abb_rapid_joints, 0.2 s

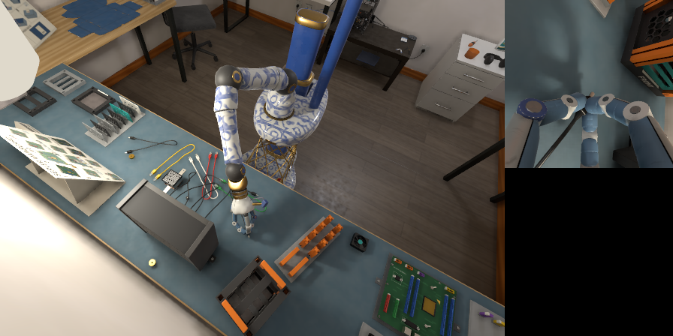R joints 30 61 45 96 -16 4 17, 679 139 38, 51 50 -70, 86 -38 35, 3, tips 0 -12 145, 3 2 142, -11 7 145. Torso joints 514. Base. Camera 937 221 953, -49 -18 -85, -45 89 7
MoveAbsJ [30.2,61.0,45.5,96.5,-15.5,3.7,17.3], vmax, fine, tool0;
g_MoveTo 3.2;
Set_thumb [0.0,-11.8,144.8];
Set_index [3.5,2.0,142.0];
Set_middle [-10.8,7.4,145.1];
Set_torso [514.1];
Set_base [0.0,0.0,0.0];

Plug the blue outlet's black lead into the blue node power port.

MoveAbsJ [34.3,55.2,48.0,100.9,-14.1,5.2,18.3], vmax, fine, tool0;
g_MoveTo 0.0;
Set_thumb [0.0,-6.5,141.7];
Set_index [3.5,2.0,143.0];
Set_middle [-3.6,-1.4,140.1];
Set_base [0.1,0.0,0.0];
